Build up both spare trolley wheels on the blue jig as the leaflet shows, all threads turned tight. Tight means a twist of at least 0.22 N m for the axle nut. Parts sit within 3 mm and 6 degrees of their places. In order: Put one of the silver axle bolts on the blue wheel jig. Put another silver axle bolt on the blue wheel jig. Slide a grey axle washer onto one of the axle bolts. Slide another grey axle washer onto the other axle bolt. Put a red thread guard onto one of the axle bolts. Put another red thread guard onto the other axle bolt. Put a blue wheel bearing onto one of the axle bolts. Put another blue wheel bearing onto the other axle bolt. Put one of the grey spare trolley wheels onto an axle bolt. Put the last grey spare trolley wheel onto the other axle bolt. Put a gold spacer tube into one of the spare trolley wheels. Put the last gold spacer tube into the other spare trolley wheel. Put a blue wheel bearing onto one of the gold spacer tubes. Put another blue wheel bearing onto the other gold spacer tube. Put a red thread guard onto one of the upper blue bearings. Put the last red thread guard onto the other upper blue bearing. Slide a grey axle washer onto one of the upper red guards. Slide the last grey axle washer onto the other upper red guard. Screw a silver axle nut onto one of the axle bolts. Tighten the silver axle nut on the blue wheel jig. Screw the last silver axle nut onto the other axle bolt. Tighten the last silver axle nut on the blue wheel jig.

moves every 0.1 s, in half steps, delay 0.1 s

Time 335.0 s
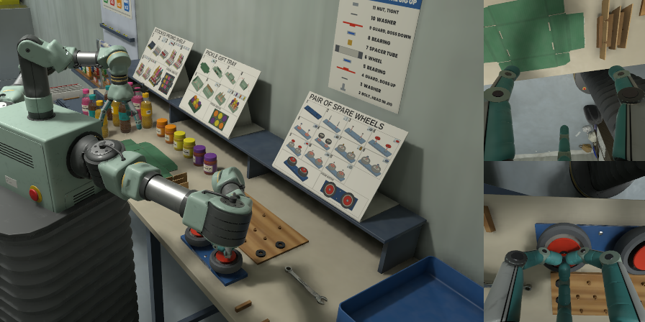C527 R493715520500600500489500599007t500487632i510505633m491505633e493640451 L391668650500600500584500446142t500582647i571459647m429459647e321614651

hold
R498500500500494500500t500503498i496498497m503498498
R496500499500482500500t500499500i499500500m501500500
R496502497500442500500t500498500i501501500m499501500
R496502497500402500500t500497500i503502500m497502500
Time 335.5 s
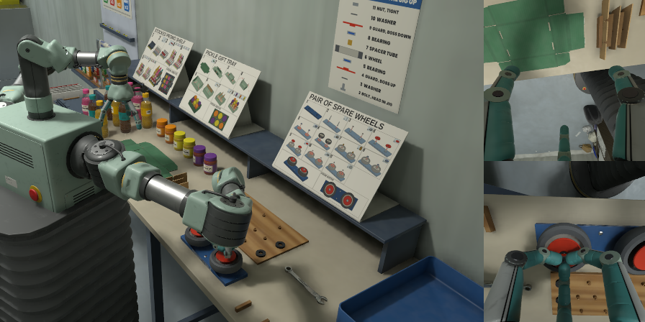C527 R493715520500600500486500599007t500487632i510505633m491505633e493640451 L391668650500600500584500446142t500582647i571459647m429459647e321614651

R498502498500372500500t500496500i504502500m496503500
R498500500500362500500t500498500
R498498500500362498500i503501500e501502506
R496496499500362498500i502501500m498501500
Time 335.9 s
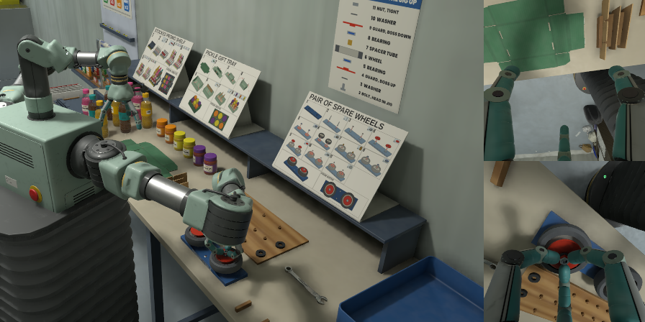C527 R493716520499600500419500559016t500483632i514507633m487508633e493639452 L391668650500600500584500446142t500582647i571459647m429459647e321614651

R496496499500362500500
R496496499500362500500i500501499
R498498500500362500500
R498498500500362500500
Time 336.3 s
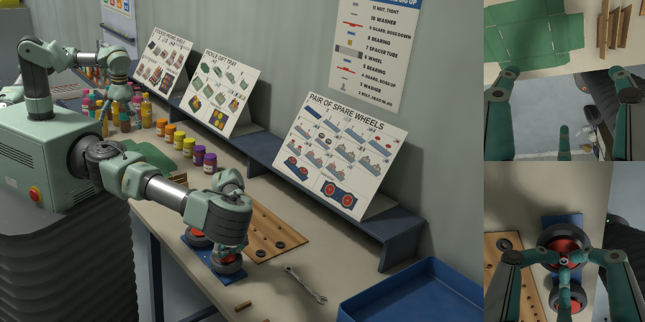C527 R493716520500600500401500487018t500483632i515508633m486509633e493639452 L391668650500600500584500446142t500582647i571459647m429459647e321614651

R498498498500362500500
R498496500500362500500
R498496500500362500500e500502502
R498496500500362500500
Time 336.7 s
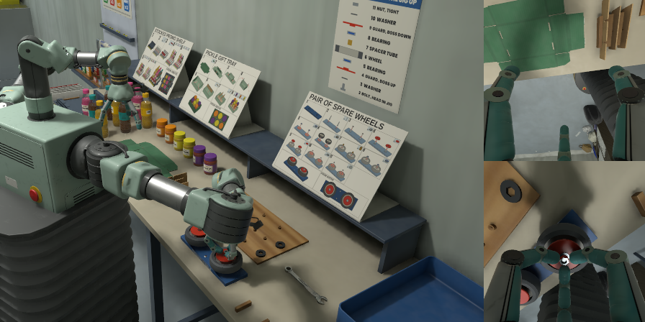C527 R493716520500600500445500416018t500483632i515509632m485509633e493638452 L391668650500600500584500446142t500582647i571459647m429459647e321614651

R498498500502362500500
R496496497500362500500
R496496497500362500500
R496496499500362498500
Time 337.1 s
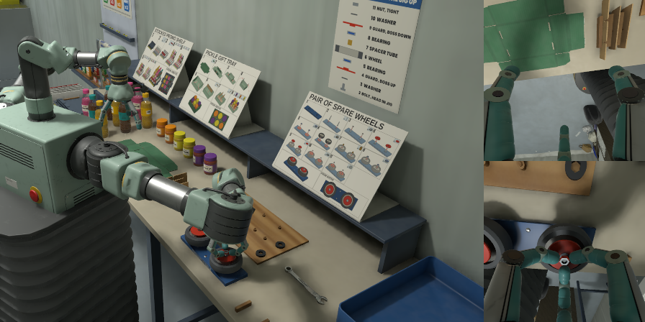C527 R493716520500600500528500404018t500483632i515509632m485509633e493638452 L391668650500600500584500446142t500582647i571459647m429459647e321614650

R498498500502362500500
R498498500500362500500
R498498500500364500500
R498496500500364500500e503504504 Le504502503
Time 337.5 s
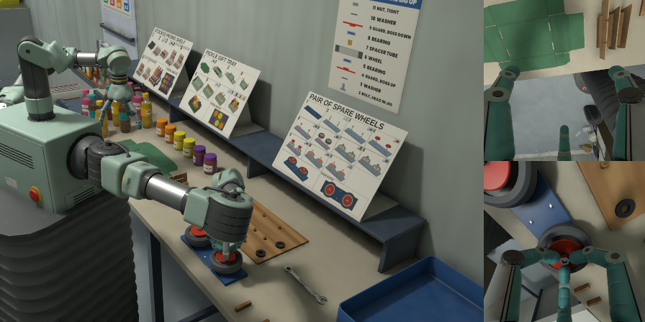C527 R493716520500600500591500460018t500483632i515509632m485509633e493637452 L391668650500600500584500446142t500582647i571459647m429459647e321614650

R498496500500362500500
R498496500500370500500
R496498499500410500500
R496498499500456500500
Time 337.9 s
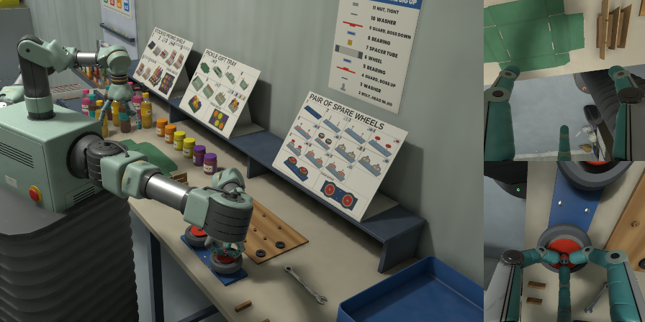C527 R493716520500600500591500542018t500483632i515509632m485509633e494637452 L391667650500600500584500446142t500582647i571459647m429459647e321614651

hold
hold
hold
Rt500505500i496497500m505497499
hold
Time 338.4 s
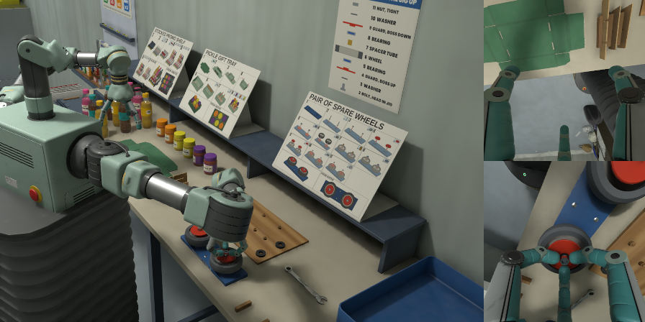C527 R493716520500600500581500559018t500483632i515509632m485509633e494637452 L391668650500600500584500446142t500582647i571459647m429459647e321614651

Rt500505500
Rt500504500i496498500m504497500
Rt500501499i497499498m502498498
Rt500502497i495497496m505497496
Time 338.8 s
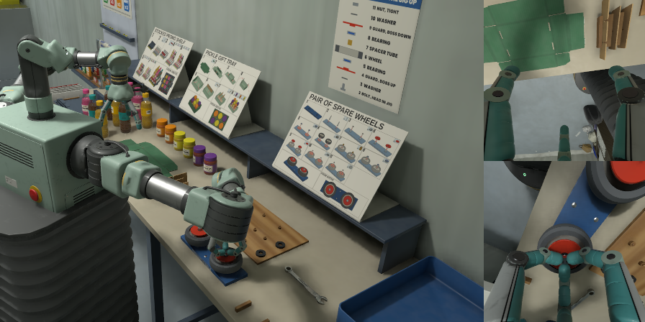C527 R493716520500600500581500559008t500489633i511506633m489506633e494637452 L391668650500600500584500446142t500582647i571459647m429459647e321614651

R498498500500524500500
R498498500500566500500t500502498i497498497m504498497
R498498500500604500500
R498498500500624500500t500503498i496498497m505498497
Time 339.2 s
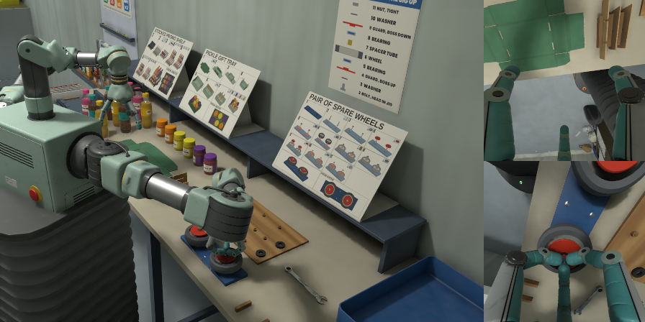C527 R493716520500600500593500538008t500488632i511506632m490506632e494637452 L391668650500600500584500446142t500582647i571459647m429459647e321614651

R496498497500628500500t500504498i495497497m506497496
R496498497500628500500e500506502
R496498497500628500500t500505497i493496496m507496495
R498498500500630500500
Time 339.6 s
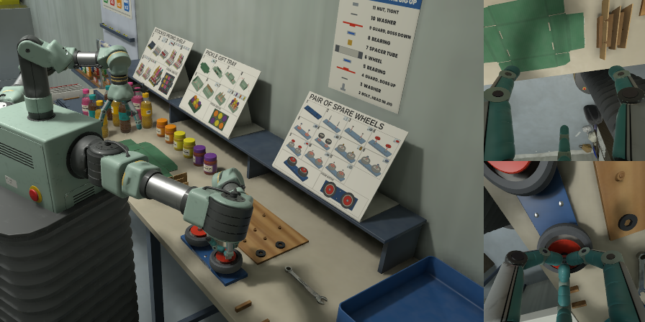C527 R493716520500600500592500460008t500488632i510506632m490506632e493637452 L391668650500600500584500446142t500582647i571459647m429459647e321614651

R498498500500630500500t500506497i492495495m509496494
R498498500500628500500
R498498500500628500500t500507496i491494494m510495493
R496500499500628500500t500507495i490494492m511494492
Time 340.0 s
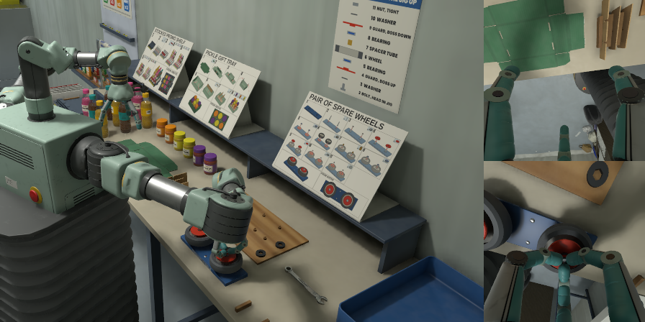C527 R493716520500600500535501406008t500488632i510506632m490506632e493638452 L391667650500600500584500446142t500582647i571459647m429459647e321615651

R496500499498628500500e501508504 Le502502502
R496500497498628500500t500508495i489493492m512494491 Le500496500
R498498500500632500500
R498500498500634500500
